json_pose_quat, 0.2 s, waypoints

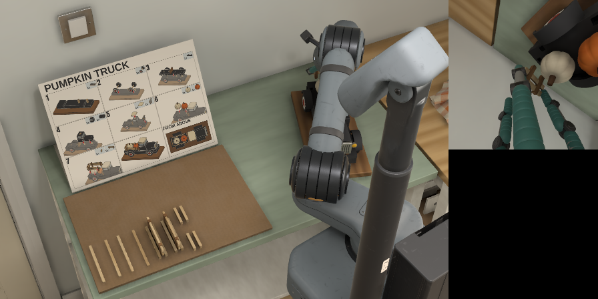R 699 -365 131, 63 -32 -71, -63 32 -70, 65. Base. Camera -516 731 1519, 58 -36 -73, -55 -83 -2
{"arm": {"position": [0.699, -0.365, 0.131], "rotation": [0.198, -0.484, 0.789, -0.323], "gripper": 0.065}, "base": [0.000, 0.000, 0.000]}

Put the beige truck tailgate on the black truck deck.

{"arm": {"position": [0.695, -0.364, 0.128], "rotation": [0.197, -0.482, 0.789, -0.326], "gripper": 0.050}}
